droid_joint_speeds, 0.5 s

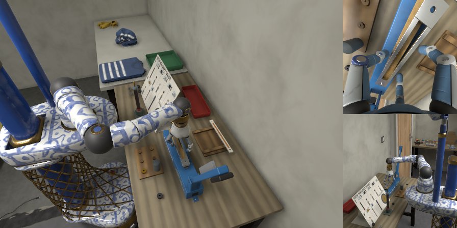R joints 74 90 85 98 -87 84 26, 497 -204 864, 0 7 -100, 100 -5 0, 80, tips 0 -35 147, 47 27 147, -47 27 147. Torso joints 584. Base. Camera 294 -780 1642, 20 70 -69, 96 -30 -2

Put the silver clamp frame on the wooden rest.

[0.00, 0.01, -0.01, 0.00, -0.01, -0.01, 0.00, 0.54, 0.000, 0.012, 0.000, -0.014, -0.008, 0.000, 0.013, -0.008, 0.000, 0.000, 0.000, 0.000, 0.000]
